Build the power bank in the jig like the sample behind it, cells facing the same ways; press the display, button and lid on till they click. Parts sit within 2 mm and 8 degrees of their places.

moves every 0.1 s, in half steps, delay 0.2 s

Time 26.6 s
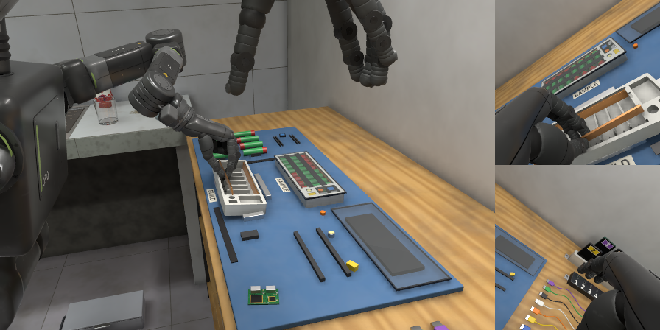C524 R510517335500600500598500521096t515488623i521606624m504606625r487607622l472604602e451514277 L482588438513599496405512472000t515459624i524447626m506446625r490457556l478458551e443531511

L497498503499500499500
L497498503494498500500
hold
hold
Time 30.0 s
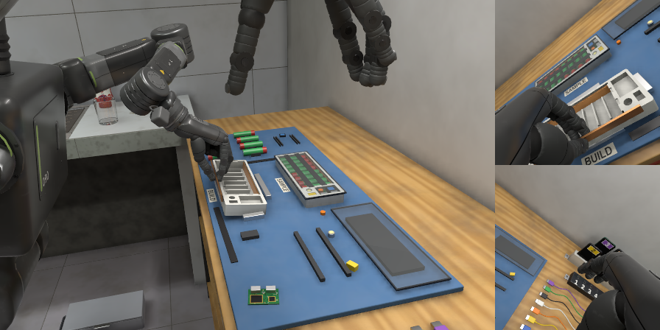C524 R510517335500600500598500521096t515488623i521606624m504606625r487607622l472604602e451514277 L478587432507600500404506475000t514459624i524447626m506446625r490457556l478458551e449528504

L510498504t503484494i498509496
L507500504
L507500504
L507498504
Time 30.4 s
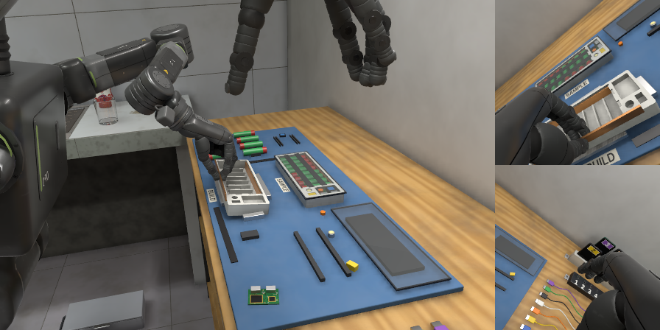C524 R510517335500600500598500521096t515488623i521606624m504606625r487607622l472604602e451514277 L480587432507600500404506474000t514460624i524447626m506446625r490457556l478458551e449528504

L506498503
hold
hold
hold
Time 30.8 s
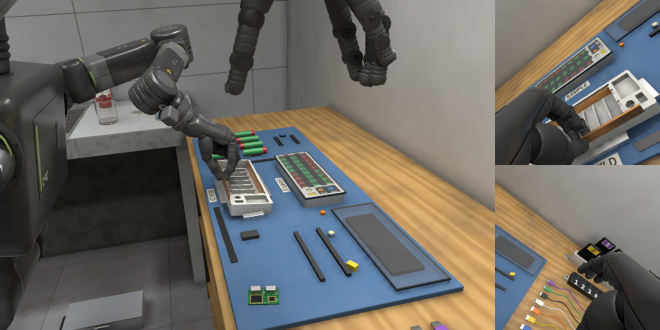C524 R510517335500600500598500521096t515488623i521606624m504606625r487607622l472604602e451514277 L481587433507600500404506474000t515460624i524447625m506446625r490457556l478458551e448528504

L500498494
L498498484
L500498475500498500500
L501498470
L504498467500496500500e526494461
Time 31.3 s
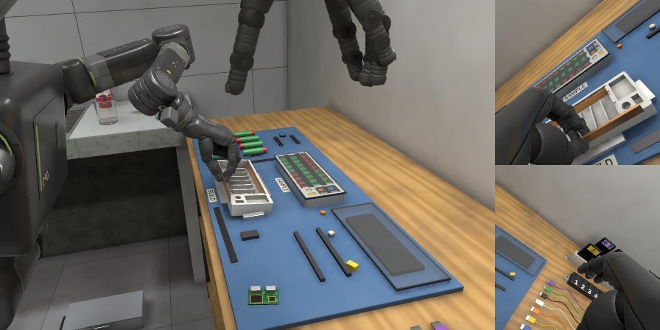C524 R510517335500600500598500521096t515488623i521606624m504606625r487607622l472604602e451514277 L481587430507600500404506474000t515460624i524447625m506446625r490457556l478458551e450528503

L505498469e523494461
L505498477e516496471
L504498487
L503498497499498499500
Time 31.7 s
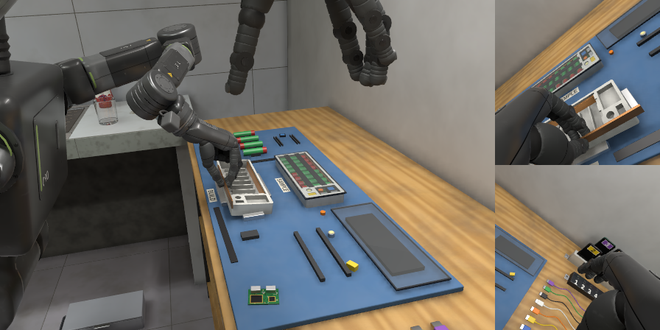C524 R510517335500600500598500521096t515488623i521606624m504606625r487607622l472604602e451514277 L483587424506600501404506472000t515460624i524447625m506446625r490457556l478458551e455528496

L503498500
L503500503
hold
hold
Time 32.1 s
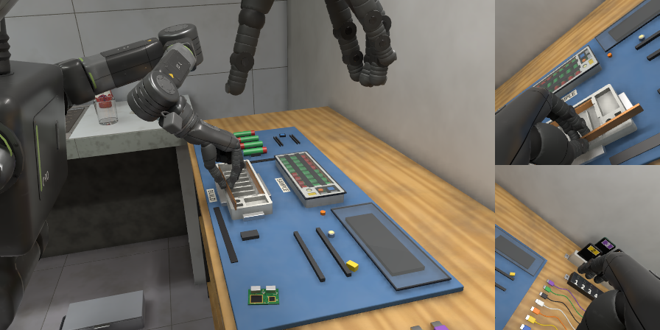C524 R510517335500600500598500521096t515488623i521606624m504606625r487607622l472604602e451514277 L484587423507600500404507471000t515460624i524447625m506446625r490457556l478458551e456528494

hold
L496494516
L492490531
L491488550500502500500
L490490560500504500500
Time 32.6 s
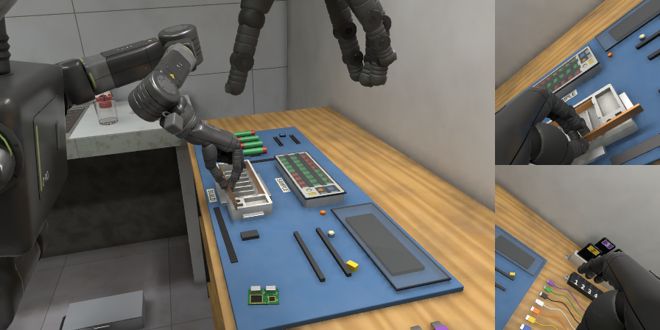C524 R510517335500600500598500521096t515488623i521606624m504606625r487607622l472604602e451514277 L484587424507600500404507471000t515460624i524447625m506446625r490457556l478458551e455528495

L491494555500504500500
L491496541500504500500e464496540
L495498523
hold
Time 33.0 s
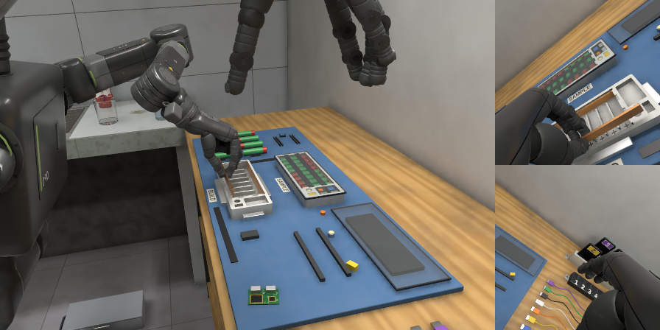C524 R510517335500600500598500521096t515488623i521606624m504606625r487607622l472604602e451514277 L482585434507600500404506473000t515460624i524447625m506446625r490457556l478458551e447528506

hold
hold
hold
L497500503499500499500
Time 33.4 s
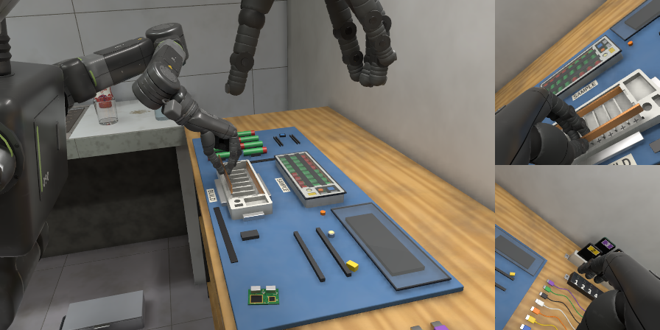C524 R510517335500600500598500521096t515488623i521606624m504606625r487607622l472604602e451515277 L482585437507600500404506474000t515460624i524447625m506446625r490457556l478458551e445527508

L496504504494502494500
L494508506493502493500
L496510504
L499510501
